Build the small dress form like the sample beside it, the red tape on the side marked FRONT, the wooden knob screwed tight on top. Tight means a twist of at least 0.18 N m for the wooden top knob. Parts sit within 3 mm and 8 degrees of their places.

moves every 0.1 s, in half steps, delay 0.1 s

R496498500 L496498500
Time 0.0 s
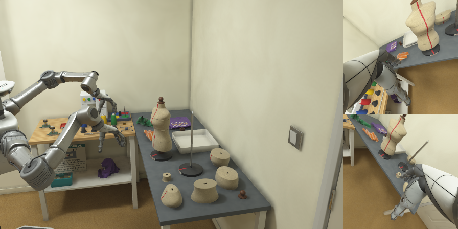C520 R420673599500600500578500563104t509490633i525612635m507613635r489613631e364661511 L392669720500600500422500437104t509510633i525388635m506387635r489387631e293617743

R496494496504502502500
R494488492510506508500
R490480484516510512500
R487472478522514515500
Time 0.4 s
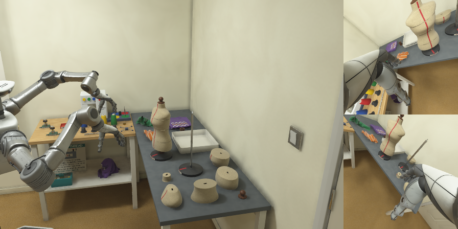C520 R419671598497600505579500561104t509490633i525612635m507613635r489613631e364662511 L392669720500600500422500437104t509510633i525388635m506387635r489387631e293617743

R487464472524516517500
R487458470526516519500
R487456468526516517500
R489454468526516515500
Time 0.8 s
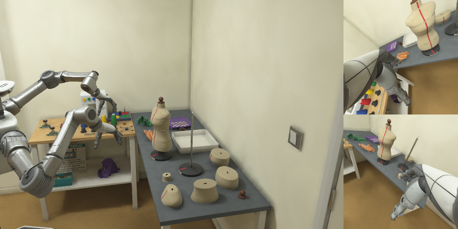C520 R417664593486596524586500552104t509490633i525612635m507613635r489613631e363669510 L392669720500600500422500437104t509510633i525388635m506387635r489387631e293617743

R489458472520514511500
R491464478516510510500
R494478486
R496490494504502502500
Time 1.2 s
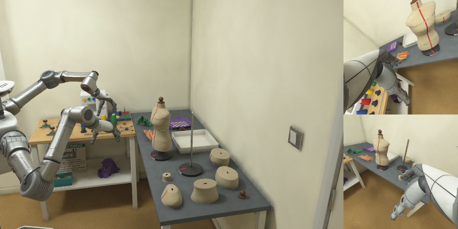C520 R415656588481590539590500544104t509490633i525612635m507613635r489613631e362674509 L392669720500600500422500437104t509510633i525388635m506387635r489387631e293617743

hold
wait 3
R494496502
R494494502
hold
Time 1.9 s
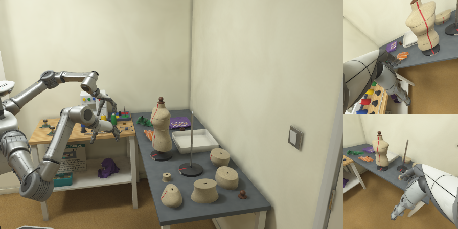C520 R415656588481590539590500543104t509490633i525612635m507613635r489613631e362674509 L392669720500600500422500437104t509510633i525388635m506387635r489387631e293617743

hold
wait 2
R496498500 B503499500
B509498500
B516496500
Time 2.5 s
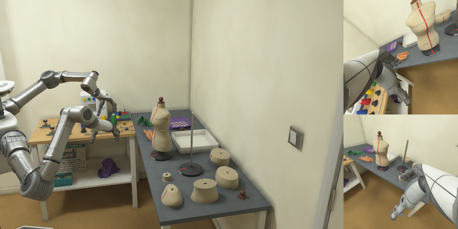C520 R415655588481590539590500543104t509490633i525612635m507613635r489613631e362674509 L392668720500600500422500437104t509510633i525388635m506387635r489387631e293617743

B523495500
B529494500
B534493500
B539491500
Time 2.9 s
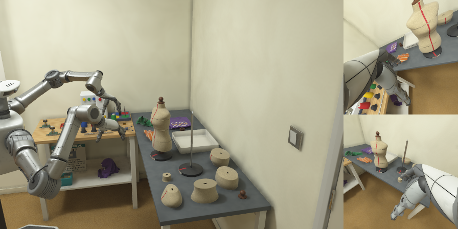C520 R423656592481590539590500543104t509490633i525612635m507613635r489613631e370674513 L400669724500600500422500437104t509510633i525388635m506387635r489387631e301618747

B544490500
B549489500
B554488501
B557487501
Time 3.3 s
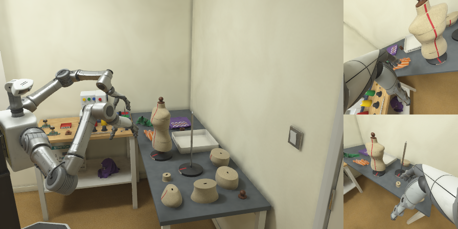C520 R439656600481590540590500543104t509490633i525612635m507613635r489613631e386674522 L416668732500600500422500437104t509510633i525388635m506387635r489387631e317617755

B560487500
B562486500
B563486500
B564485501
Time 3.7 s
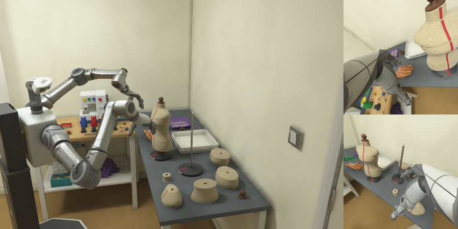C520 R462656612481590539590500543104t509490633i525612635m507613635r489613631e409674533 L438669743500600500422500437104t509510633i525388635m506387635r489387631e340617766

B565485500
B565485500
B564486500
B562486501
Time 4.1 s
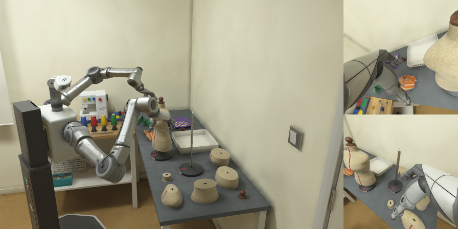C520 R486656624481590539590500544104t509490633i525612635m507613635r489613631e433674545 L463669755500600500422500437104t509510633i525388635m506387635r489387631e364617778

B560487501
B557487500
B554488500
B550489500
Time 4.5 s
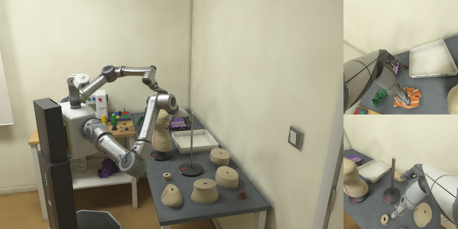C520 R509656636481590539590500544104t509490633i525612635m507613635r489613631e456674557 L485669767500600500423500437104t509510633i525388635m506387635r489387631e386617790

B545490500
B540491500
B535492501
B529494500
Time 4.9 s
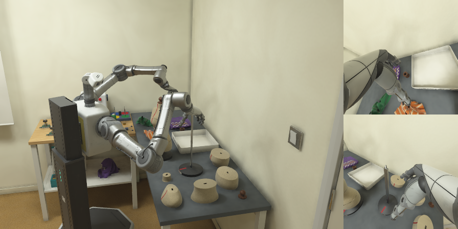C520 R527656644481590539590500544104t509490633i525612635m507613635r489613631e474674565 L503669776500600500423500437104t509510633i525388635m506387635r489387631e404617799

B523495500
B516496500
B510497500
hold
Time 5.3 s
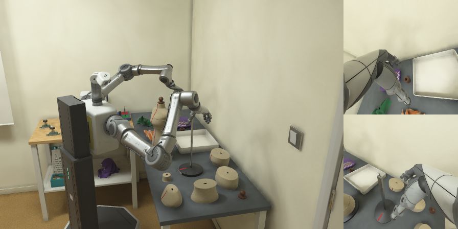C520 R536656649481590539590500544104t509490633i525612635m507613635r489613631e483674570 L512669781500600500423500437104t509510633i525388635m506387635r489387631e413617804

hold
hold
hold
hold
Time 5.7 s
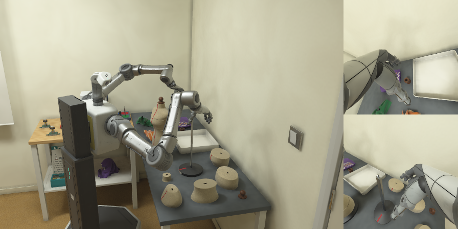C520 R537655649481590539590500544104t509490633i525612635m507613635r489613631e484674570 L513668781500600500423500437104t509510633i525388635m506387635r489387631e414617804

hold
hold
hold
hold
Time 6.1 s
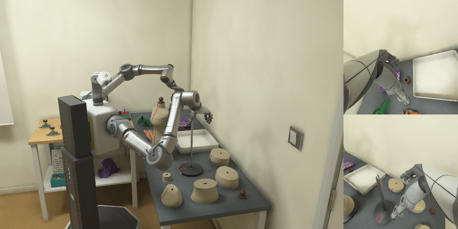C520 R537656649481590539590500544104t509490633i525612635m507613635r489613631e484674570 L513669781500600500423500437104t509510633i525388635m506387635r489387631e414617804

Lr500503500
Lr499526500
Li501500500r499558482
Lr500562454
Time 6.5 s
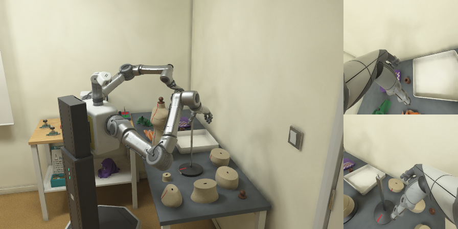C520 R537656649481590539590500544104t509490633i525612635m507613635r489613631e484674570 L513669781500600500423500437104t509510633i525388635m506387635r488405632e414617804

Lr501537446
Lr502512464
Lr501502487
Lr501500494
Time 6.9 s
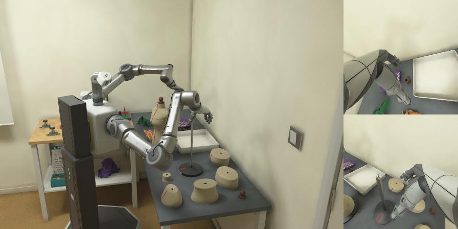C520 R537656649481590539590500544104t509490633i525612635m507613635r489613631e484674570 L513669781500600500423500437104t509510633i526388635m506387635r489457576e414617804

L498504502500498500500t501496501i500503501m500502500
L500522508496492496500t501493501i500506501m500506500
L500544516492484492500t502490500i500509500m500509500r500500499
L501566524490476488500t502490500i500510500m500510500
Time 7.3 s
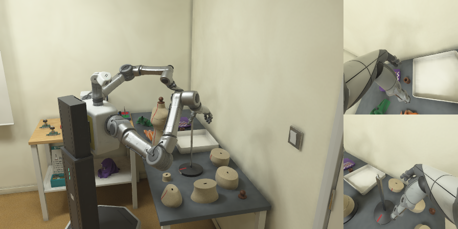C520 R537656649481590539590500544104t509490633i525612635m507613635r489613631e484674570 L514672782501600498425500434096t510504634i526393636m506392635r490456572e414618804

L501578528488472486500t502490500i500509499m500510500
L497582528488470484500t502490500i500510500m500510500
L493580528488468484500t502491500i500510500m500511500
L491574530490468484500t501496500i500505500m500505500
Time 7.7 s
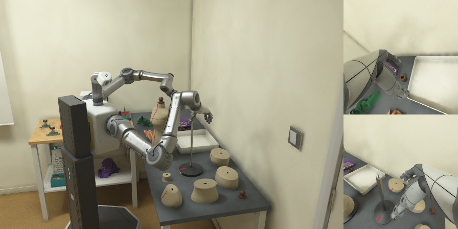C520 R537656649481590539590500544104t509490633i525612635m507613635r489613631e484674570 L514688787512599491440500420070t512491634i526406635m506405635r490456572e414625809

L491570534490470482500t500497500i500504500m500505500
L489566538492470482500t500492500i500504500m500504500r500500499
L487566542492468482500t500499500i500501500m500501500
L487560548494468482500t500496500i500503500m500503500
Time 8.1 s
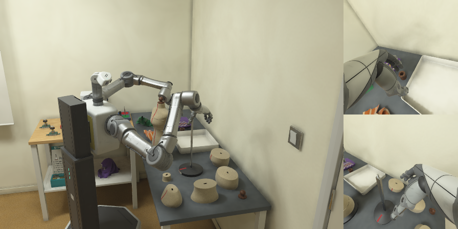C520 R537656649481590539590500544104t509490633i525612635m507613635r489613631e484674570 L513702794526596488459500409056t513485634i526412636m506412635r490456571e413633813

L487556552495470480500t500503500i500499500m501500500
L485552558495470480500r500500501
L484548560496468482500m500499500
L484542562498470482500
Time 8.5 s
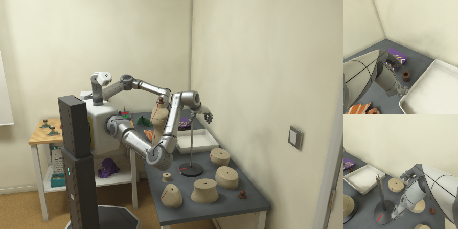C520 R537656649481590539590500544104t509490633i525612635m507613635r489613631e484674570 L512714806541591492480500402058t513486634i526412636m507412635r490456571e410641817

L485538558500472482500
L489528546500478486500
L491516534500486490500
L492506518500494496500
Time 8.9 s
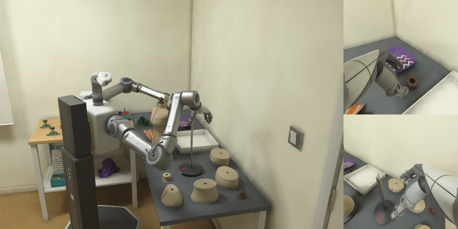C520 R537656649481590539590500544104t509490633i525612635m507613635r489613631e484674570 L510721817552586499498500400059t512487634i526411636m507412635r490456572e408647820

hold
L498498500
hold
L500502498
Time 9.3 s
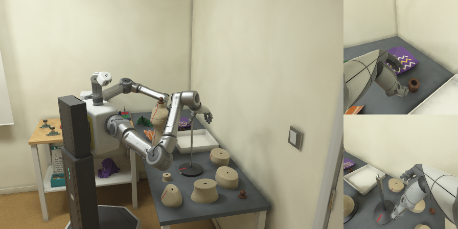C520 R537656649481590539590500544104t509490633i525612635m507613635r489613631e484674570 L510722818553585500499500400059t512487634i526411636m507412635r490456572e408648821

L510518498
L522538497
L532556497
L536564497500498498500
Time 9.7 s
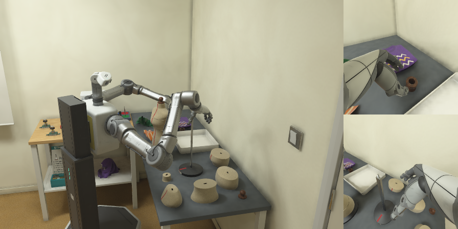C520 R537656649481590539590500544104t509490633i525612635m507613635r489613631e484674570 L513727818552585500499500400059t512487634i526411636m507412635r490456572e410651820

L532560497
L526550499
L520536499
L514526500
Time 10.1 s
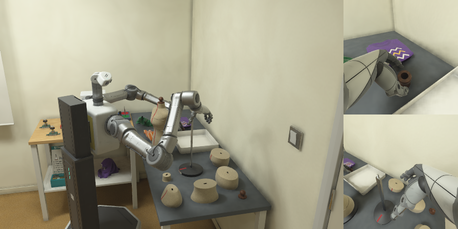C520 R537656649481590539590500544104t509490633i525612635m507613635r489613631e484674570 L520739818553585500500500400059t512487634i526411636m507412635r490456572e417660815

L506512500
hold
hold
hold
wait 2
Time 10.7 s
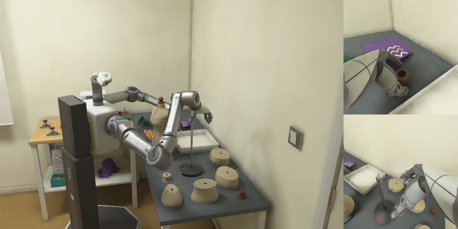C520 R537656649481590539590500544104t509490633i525612635m507613635r489613631e484674570 L522742817553585500500500400059t512487634i526411636m507412635r490456572e419663813

L496498500
L494496500
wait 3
Lt500498500i500502500m500502500
Lt501495500i500505500m500505500
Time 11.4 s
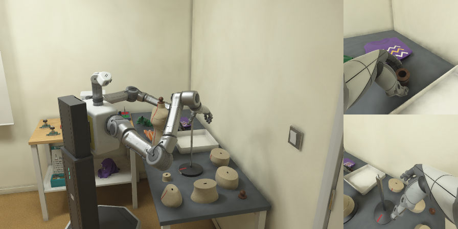C520 R537656649481590539590500544104t509490633i525612635m507613635r489613631e484674570 L521742817553585500500500400059t512487634i526411636m507412635r490456572e419663814

L498498500t501495500i500505500
Lt501495500i500505500m500505500
Lt501496500i500505500m500505500
Lt501496500i500505500m500505500
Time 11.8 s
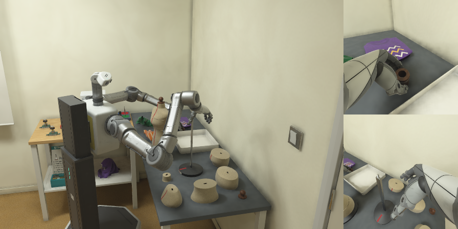C520 R537656649481590539590500544104t509490633i525612635m507613635r489613631e484674570 L521742818553585500500500400047t513481634i526417636m507418635r490456572e419663814

Lt501496500i500505500m500505500
Lt501496500i500505500m500505500
Lt501496500i500506500m500502500
Lt500501500i500506500m500499500
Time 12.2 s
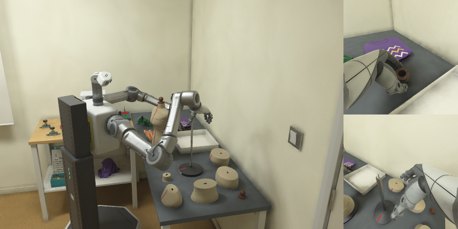C520 R537656649481590539590500544104t509490633i525612635m507613635r489613631e484674570 L521742817553585500500500400039t514478634i526423636m507423636r490456572e419663814

Lt500495499i500502499m500503499r500500499
Lt501487498i499504498m500506498r500500497
Lt502483497i499506498m500508498
Lt501484497m500507498r500500497
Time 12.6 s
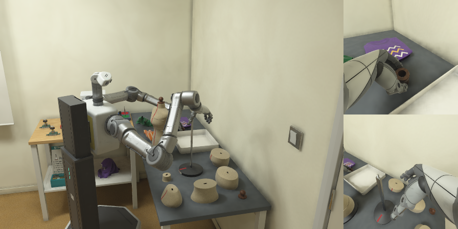C520 R537656649481590539590500544104t509490633i525612635m507613635r489613631e484674570 L521742818553585500500500400037t514477634i526425635m507424635r490456570e419663814

Lt501484497i499508499m500508498r500500497
Lt501484497r500500497
Lt501484497r500500497
Lt501483496i499508498r500500497
Lt501483496r500499497
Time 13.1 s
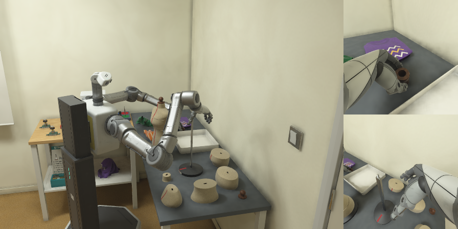C520 R537656649481590539590500544104t509490633i525612635m507613635r489613631e484674570 L521742818553585500500500400036t514477634i526425636m507424635r490456566e419663814

L498492500t501483496m500509497r500499497
L496468500t501483496
L496438500t501483496r499499498
L492410500500496500500t501483496
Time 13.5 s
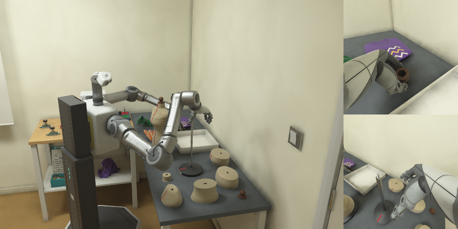C520 R537656649481590539590500544104t509490633i525612635m507613635r489613631e484674570 L521740817553585500500500400036t514477634i526425635m507424635r490455562e419661814

L488394496500492500500t501483496r500499499
L484386492500490500500t501483496r500499499
L480386489500488500500t501483496
L474390483500488502500t501483496
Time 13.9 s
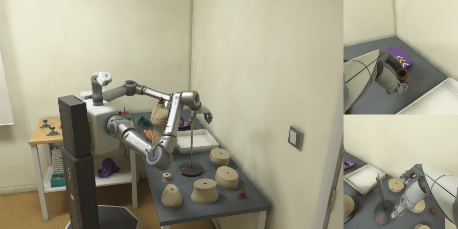C520 R537656649481590539590500544104t509490633i525612635m507613635r489613631e484674570 L520720817553585502504500400036t514477634i526425635m507424635r489454560e416649815

L467392477500490502500t501482496
L463392473500490500500t501483496
L461394469500490500500t501483496
L459398465500490500500t501483496
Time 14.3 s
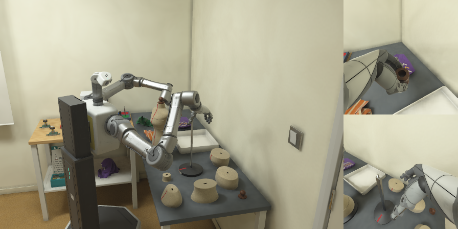C520 R537656649481590539590500544104t509490633i525612635m507613635r489613631e484674570 L514697813553585507512500401036t514477634i526425635m507424635r489454560e412636815

L457400461500490502500t501483496
L453400459500492502500t501482496
L451402457500492500500t501483496
L449404455500492500500t501483496
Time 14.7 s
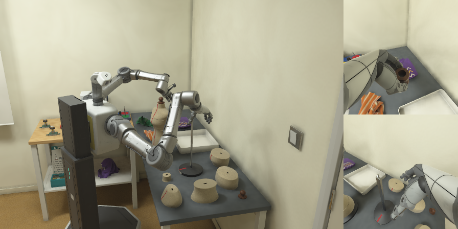C520 R537656649481590539590500544104t509490633i525612635m507613635r489613631e484674570 L505677805552585510519501402036t514477634i526425635m507424635r489454560e408623813

L449406455498492502500t501483496
L449408453498492502500t501482496
L447410451500494500500t502482496e479438469
L447410449500494500500t502483496e471418455
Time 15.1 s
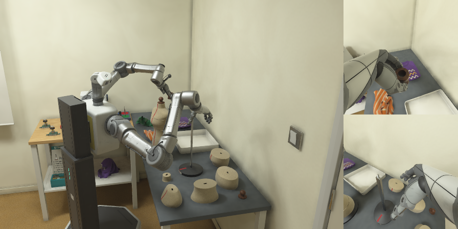C520 R537656649481590539590500544104t509490633i525612635m507613635r489613631e484674570 L495658796551585513524500403036t514477634i526425635m507424635r489454560e403612809

L445410449500492502500t502483496e463408445
L443410447500492502500t502483496e460412439
L443414447500494502500t502483496e459420441
L445416449500494500500t502483496e456428439
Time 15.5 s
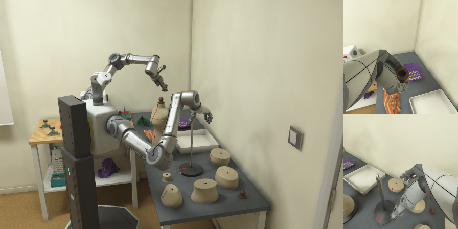C520 R537656649481590539590500544104t509490633i525612635m507613635r489613631e484674570 L485640785551585516528501404036t514477634i526425635m507424635r489454560e395595799

L449424453498494500500t502483496e456434439
L459440463t502483496e465450449
L471458475500498502500t502483496e479470467
L484480488t502483496
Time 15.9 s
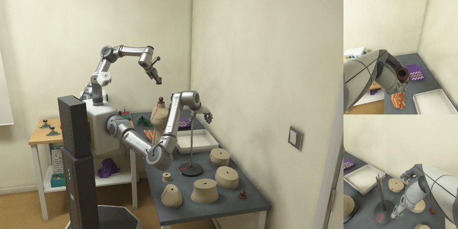C520 R537656649481590539590500544104t509490633i525612635m507613635r489613631e484674571 L475625776550585517532500405036t514477634i526425635m507424635r489454560e386581788

Lt502483496
Lt502483496
Lt502483496
Lt502483496 B500499500
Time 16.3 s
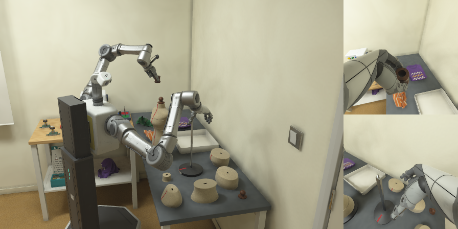C520 R537656649481590539590500544104t509490633i525612635m507613635r489613631e484674571 L473623774549585517532501405036t514477634i526425635m507424635r489454560e384580786

Lt502483496 B499494497
Lt502483496 B497485493
Lt502483496 B496475488
Lt502483496 B494465483
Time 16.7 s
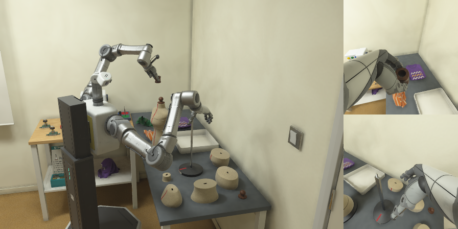C520 R537655647482590539590500543104t509490633i525612635m507613635r489613631e484674567 L475623772550585517531500405036t514477634i526425635m507424635r489454560e387579783

Lt502483496 B492456479
Lt502483496 B490449476
Lt502483496 B489443473
L496496500t502483496 B488439471
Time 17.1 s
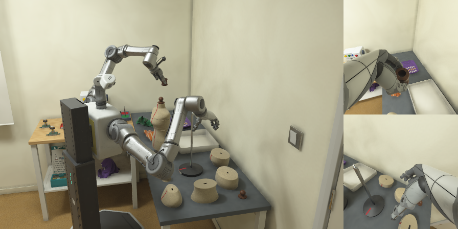C520 R544656621484590540593500538104t509490633i525612635m507613635r489613631e486674546 L489623750550585514526501403036t514477634i526425635m507424635r489454560e401579767

Lt502483496 B488436470
Lt502483496 B488435469
Lt502483496 B488437470
Lt502483496 B488440471
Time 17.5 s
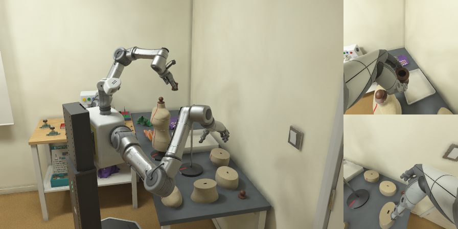C520 R550656583487590542595500530104t509490633i525612635m507613635r489613631e486674514 L506623716551585510518501402036t514477634i526425635m507424635r489454560e420579741

Lt502483496 B489444473
Lt502483496 B491450476
Lt502483496 B493458480
Lt502483496 B494467484
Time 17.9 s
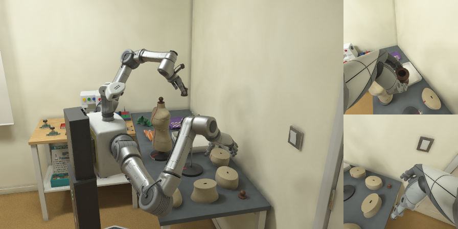C520 R553656549491590543598500522104t509490633i525612635m507613635r489613631e484674484 L519622685552585506510501401036t514477634i526425635m507424635r489454560e435579717

Lt502483496 B496476488
Lt502483496 B498486493
Lt502483496
Lt502483496
